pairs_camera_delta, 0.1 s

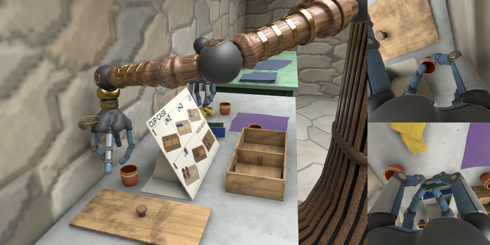R 92 -97 1544, 2 96 28, 36 25 -90, 33, tips 0 -27 179, 26 0 179, 0 26 179, -26 0 179. L -237 130 1053, 5 98 20, -99 6 -9, 26, tips 0 23 179, 146 0 158, 0 -23 179, -146 0 158. Base. Camera 624, -3 -93 -38

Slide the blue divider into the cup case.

R: position x=+3 y=+38 z=-52 rotation rx=-2.0 ry=-7.0 rz=-1.8 grip=-1 index index_x=+0 index_y=+0 index_z=+0 middle middle_x=+0 middle_y=+0 middle_z=+0 ring ring_x=+0 ring_y=+0 ring_z=+0 | L: position x=+5 y=+1 z=+28 rotation rx=-1.0 ry=+2.7 rz=+0.8 grip=+1 thumb thumb_x=+0 thumb_y=+0 thumb_z=+0 index index_x=+1 index_y=+0 index_z=+0 middle middle_x=+0 middle_y=+0 middle_z=+0 ring ring_x=-1 ring_y=+0 ring_z=+0 | base forward=+0 left=+0 turn_left=+0.0
